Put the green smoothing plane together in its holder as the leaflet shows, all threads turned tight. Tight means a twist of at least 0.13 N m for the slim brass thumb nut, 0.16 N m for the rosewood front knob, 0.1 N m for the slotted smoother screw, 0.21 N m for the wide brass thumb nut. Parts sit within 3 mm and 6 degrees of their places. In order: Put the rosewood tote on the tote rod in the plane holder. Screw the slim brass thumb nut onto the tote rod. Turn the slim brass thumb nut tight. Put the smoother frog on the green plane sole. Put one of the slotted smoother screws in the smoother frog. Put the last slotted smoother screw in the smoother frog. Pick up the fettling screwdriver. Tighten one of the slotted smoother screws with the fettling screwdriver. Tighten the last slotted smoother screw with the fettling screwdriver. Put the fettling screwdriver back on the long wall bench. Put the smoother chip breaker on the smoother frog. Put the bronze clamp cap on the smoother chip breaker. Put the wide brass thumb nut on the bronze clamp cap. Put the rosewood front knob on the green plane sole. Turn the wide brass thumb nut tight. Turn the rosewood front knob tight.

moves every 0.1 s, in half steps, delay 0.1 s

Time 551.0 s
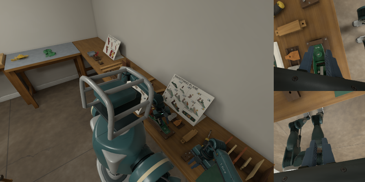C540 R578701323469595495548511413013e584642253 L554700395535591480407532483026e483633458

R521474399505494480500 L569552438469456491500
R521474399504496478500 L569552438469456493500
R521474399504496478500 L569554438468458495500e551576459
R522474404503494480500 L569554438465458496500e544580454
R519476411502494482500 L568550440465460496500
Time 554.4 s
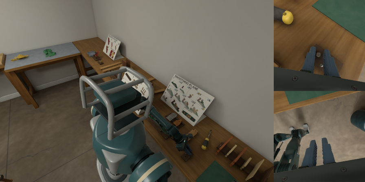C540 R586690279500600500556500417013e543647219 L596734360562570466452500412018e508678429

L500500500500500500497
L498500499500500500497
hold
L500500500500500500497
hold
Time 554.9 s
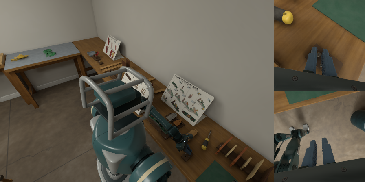C540 R586690279500600500556500417013e543647219 L596734360562570466452500412012e508678429

L500500500500500500497
hold
hold
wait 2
L500494500
L500486500
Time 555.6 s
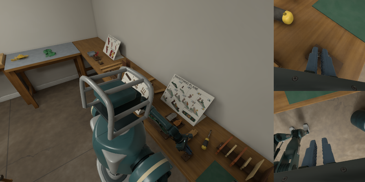C540 R586690279500600500556500417013e543647219 L596734360562570466452500412009e508678429

L502478501
L499472504
L491468514501492503500
L479468529504482506500
L460476554505468510500e476492532
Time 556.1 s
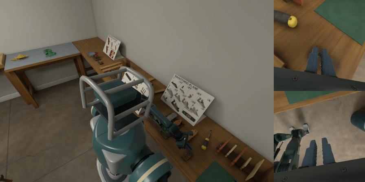C540 R586690279500600500556500417013e543647219 L593727363563572471458500409009e507675432

L442486579505454515500e465498538
L432490588507444515500e461504537
L429492591509442512500e463504531
L429490591509442510500
L429490591510442508500
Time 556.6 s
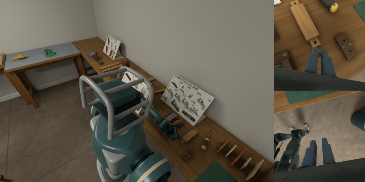C540 R586690279500600500556500417013e543647219 L577723384561579503500503400009e499675441

L427490591511440504500
L427488591511440500500e469502521
L425488590512442496500e478478526
L427488591515442495500e487458529
L430488588516444491500e495448526
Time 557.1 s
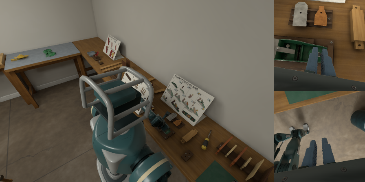C540 R586690279500600500556500417013e543647219 L558719409549577541552512416009e490674448

L436490577514450490500e496450522
L456506552511468493500e502464511
L478522526505484498500e511478500
L493518508
L497508501
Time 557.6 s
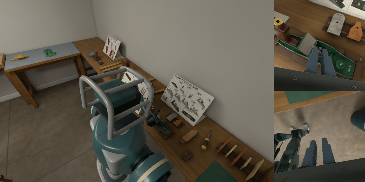C540 R586690279500600500556500417013e543647219 L546720423538569562577514437009e489663453

hold
hold
L499512502501498503500e513492494
L497524503503498503500e517488493
L497524503e515488495
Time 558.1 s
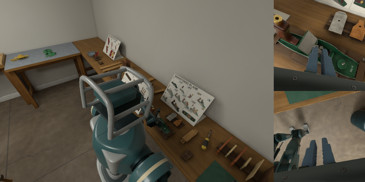C540 R586690279500600500556500417013e543647219 L546723424536569562577515438009e490662452

L499520502e512490496
L503514503e510490497
L503508503e508492496
L502504501499500502500e505494498
hold
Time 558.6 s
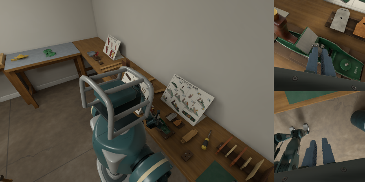C540 R586690279500600500556500417013e543647219 L546727424536569563577516438009e494660451

hold
hold
L500502500501502498500
L502504501
L502504501
L501504498
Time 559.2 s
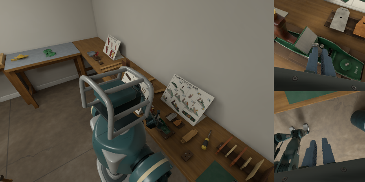C540 R586690279500600500556500417013e543647219 L546727424537569563577516438009e494660451

hold
L500504500498500499500
hold
hold
hold
L500500500
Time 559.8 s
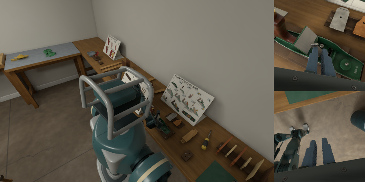C540 R586690279500600500556500417013e543647219 L546728424537569562577515438009e494660451

L500498500
L499496504
L496498505
hold
L499504502
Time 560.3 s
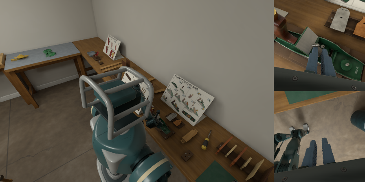C540 R586690279500600500556500417013e543647219 L545727425537569562577515438009e493660451

L499506502
L499506502
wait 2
L500500500
L498498499
L498496499
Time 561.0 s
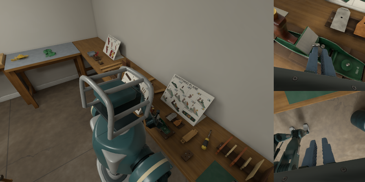C540 R586690279500600500556500417013e543647219 L546727425537569562577515438009e493660451

hold
L498502499
hold
L500506500
L500506500
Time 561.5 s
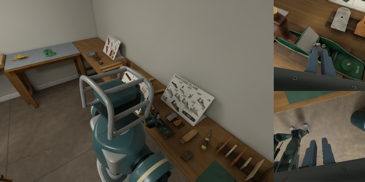C540 R586690279500600500556500417013e543647219 L545727425537569562577515438009e493660452

hold
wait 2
L501500498
hold
L501502498
hold
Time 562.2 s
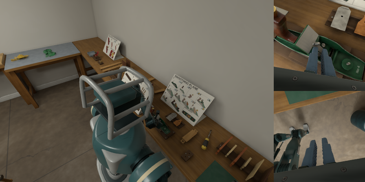C540 R586690279500600500556500417013e543647219 L545728425537569562577515438009e493660451

hold
hold
L500500500500500500505
hold
hold
hold
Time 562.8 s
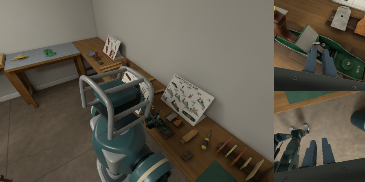C540 R586690279500600500556500417013e543647219 L545728424537569562577516438014e493661451

L499494497e507490498
L495484490e516474497
L490474481e518470496
L487464478e517470495
L487460478e520464492
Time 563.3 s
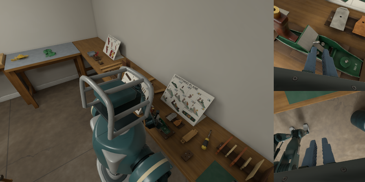C540 R586690279500600500556500417013e543647219 L544725422537569562577515437014e496656450

L490464481e520462490
L493478489e510480495
L498490495
L498498499
hold
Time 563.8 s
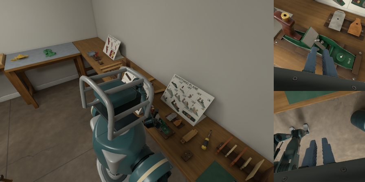C540 R586690279500600500556500417013e543647220 L542718418537569562577515438014e499650449

hold
L488484504490502509500
L474466508477502517500
L460448511467504522500
L448438513460504528500
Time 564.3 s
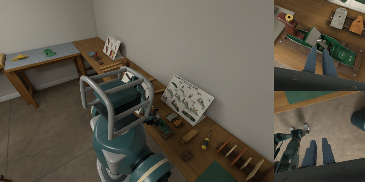C540 R586690279500600500556500417013e543647219 L539714419533576556575515436014e493646453

L445430512455506531500
L445428512453506530500
L447430511454506528500
L454434509459506526500e418478511
L464448506467504520500e446482502
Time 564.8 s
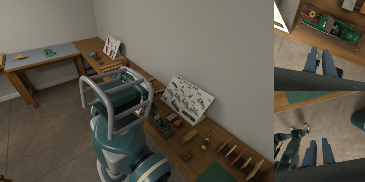C540 R586690279500600500556500417013e543647219 L524695422511598518569506427014e464635464

L475466504478502515500
L488484504488502509500
L497494501
hold
L500500500
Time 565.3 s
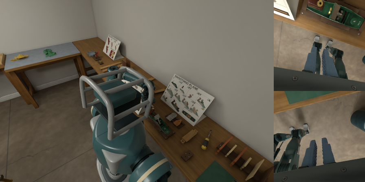C540 R586690279500600500556500417013e543647219 L519687423501600500566500425014e455632464

hold
hold
L499502502
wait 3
B505501500
B517501501
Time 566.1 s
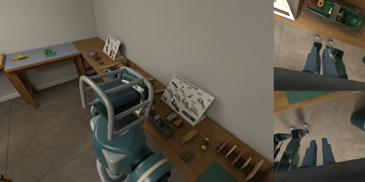C540 R586690279500600500556500417013e543647219 L519687424500600500566500425014e455632464

B530501502
B537501502
B534501501
B520501501
hold
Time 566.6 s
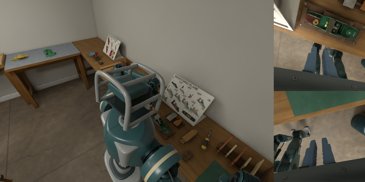C540 R599690289500600500556500417013e556647229 L530688433500600500567500425014e466632473

hold
L496498499
hold
hold
hold
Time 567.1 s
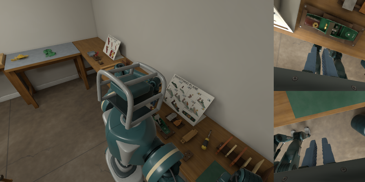C540 R599690289500600500556500417013e557647229 L531687433500600500567500425014e467632473

R501500503500500500537
R508508524500498500500
R515516548498496499500
R522522569499494497500
R527528584499492497500
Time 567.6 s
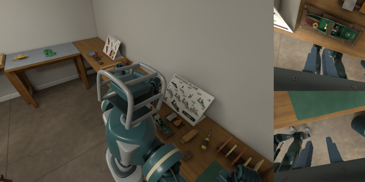C540 R601691294500600499558499418036e562646232 L531687433500600500567500426014e467632474

R531530592497492497500
R532530594497492497500
R532530594499492497500
R530530594499492497500
R530528594499492497500e566496588
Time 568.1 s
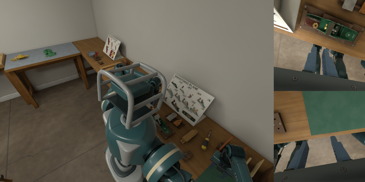C540 R610699319503600497564496423050e587643249 L531687434500600500567500426014e467632474

R532528594499492497500e558496593
R533530592498492495500e551500590
R532530594498492495500e544508597
R532528594499492497500e535508598
R532530594499492497500
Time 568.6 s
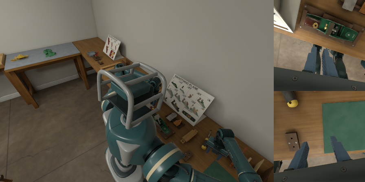C540 R619707345506600495569492428050e603643275 L531687434500600500567500426014e467632474

R533528592499492497500
R533528592499492497500
R532528594499492496500
R532532590499492496500
R529544572499494497500
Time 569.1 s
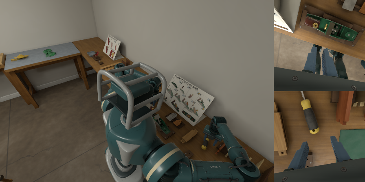C540 R627716371508599493574490434050e607647303 L531687434500600500567500425014e467633474

R523554549499496497500
R515552522
R509542503
R506524496
hold
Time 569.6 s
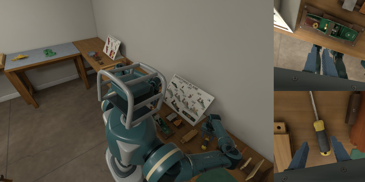C540 R633729382509599492576488437050e605655318 L531687434500600500567500425014e467633474

hold
hold
R509520499500498500497
R517540500503496499500
R513548498503498499497
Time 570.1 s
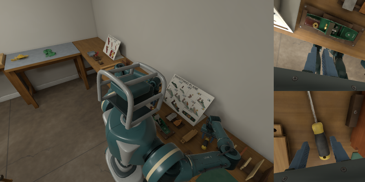C540 R634732382509599492577488437047e605655319 L531687434500600500567500426014e467633474

R507542498
R503526499500500500497
hold
hold
hold
R500500500500500500460
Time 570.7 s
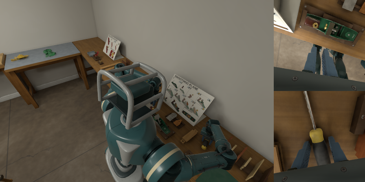C540 R636739382510599493577488438042e604660320 L531687434500600500567500426014e467633474

R500500500500500500460
R500500500500500500467
hold
hold
hold
R500472500 L513492481499498497536
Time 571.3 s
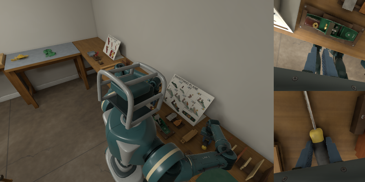C540 R636739382510599493577488438030e604660320 L531687434500600500567500426014e467633474

R500442500 L529482461496496494500
R503428499 L544472443493494489500
R498432499 L554466432492492487500
R487438500504508508500 L557464425492492487500
R470446500509520516500 L557464423491492488500e569472480
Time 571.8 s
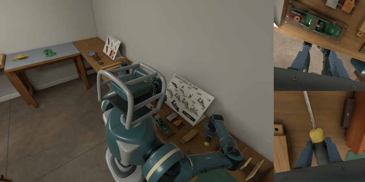C540 R635724382509599494577489437030e605653317 L541681420509600495570491429050e478629472

R439450499516540531500 L559464424490492488500e566470475
R410450502520558545500 L559462425490492486500
R398448500518564555500 L557462425490492486500
R396444501514564560500e501504437 L557462425490492486500
R396442501509562565500 L555466428490492488500
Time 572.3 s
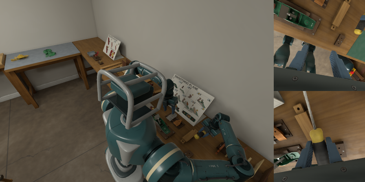C540 R614710382474596514538523410030e607651305 L557670399521597488573476436050e496622465

R397440502501560568500 L551468435491494490500
R400440500495556573500 L539474450493496491500
R401438498492550576500 L525484466494496494500
R403438497488544576500 L512492483
R411442498484538573500
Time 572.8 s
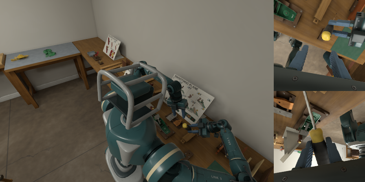C540 R587694382434565538470524407030e606655290 L568664385529594483574467442050e508618456

R432454499485526559500
R453468500490516541500
R475484499494508523500e497502490
R492496499
hold
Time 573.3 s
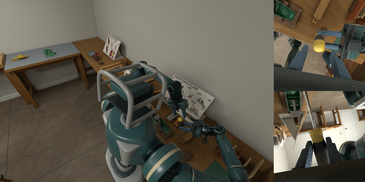C540 R573685381420539546449498414030e603659283 L568664385529594483574466442050e509618456

hold
hold
hold
L501498498
L499498497
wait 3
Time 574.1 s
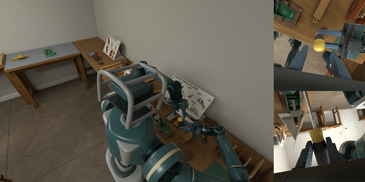C540 R573685382420539546449498414030e603659283 L568663385529594483574466442050e509618456

L509522499502500501497
L516544497
L519556494499500502500
L518558492499498502497
L514550490
L511538493
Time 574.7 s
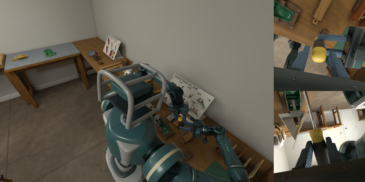C540 R573685382420540546449498414030e603659283 L571675384528595483575468442044e513623454

L506522496
hold
hold
hold
L499500502500502500460
L500500500500502500460
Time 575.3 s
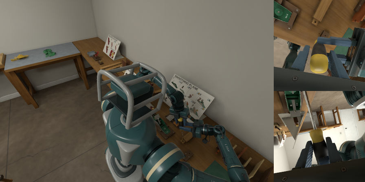C540 R573685382420539546449498414030e603659283 L573680382528595484575468443044e515626453

L500500500500500500460
hold
hold
hold
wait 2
R500500500500500500520
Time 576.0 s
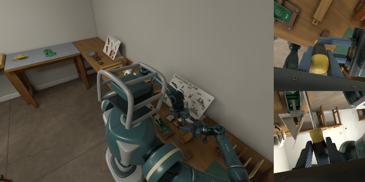C540 R573685382420539546449498414030e603659283 L573680383528595483575468442029e515626454

hold
hold
hold
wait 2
R513494494
R535484481
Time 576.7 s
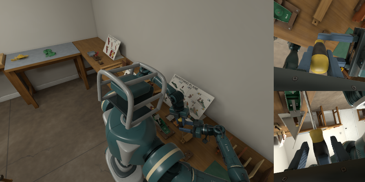C540 R573685382420539546449498414050e603659283 L573680383528595483575468442029e515626453

R550476467
R559476455502500501500
R557486448505492480500 L493498513502504501500
R545502446511480446500 L484498533505510504500
R532516446514468424500 L471500558510516508500e466492524
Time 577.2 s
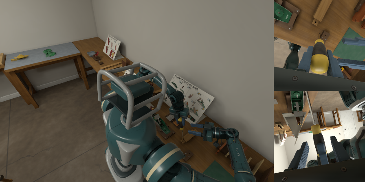C540 R586680372422543545451503413050e602656277 L572680384528595484574468441029e514626454

R528524440512460419500 L459500579516522510500
R528526434505452421500e492464474 L456498588517526512500
R530524434500448423500 L452498591514528514500
R530524434496444428500 L452500593514530514500
R531522432490440433500 L454498594514530515500
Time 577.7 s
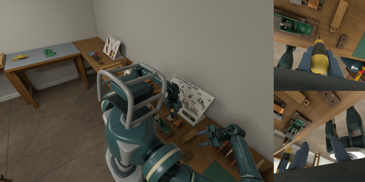C540 R595686355457587525502529404050e600647269 L562680404516598491562483423029e501625463

R529518436484442439500 L455500590514528515500
R526514446481450451500 L457504584514526515500
R518510462484466467500 L469512563509520512500
R508504484493484485500 L487524531504510506500
L497526509
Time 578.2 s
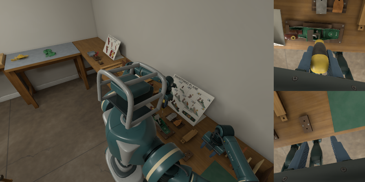C540 R602690339499600501556502417050e598644265 L550681427502600499542499409029e487628469

R500500500 L500514500
hold
hold
L500500500
L501508498
L501524496
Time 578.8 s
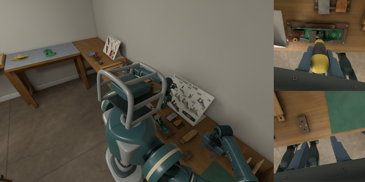C540 R602690339500600500557500418050e598644265 L550685428501600500541500409029e487629470

L501530496497500501500
L501524498
L502516501
L500514500e503500499
L500510500
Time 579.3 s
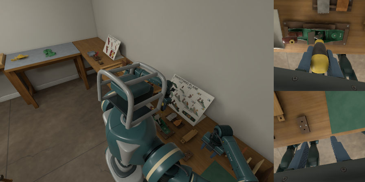C540 R602690339500600500557500418050e598644265 L550691428500600499541499409029e488632470

hold
L500504500
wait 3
L500502500
L499500502
L500500506
L499500508
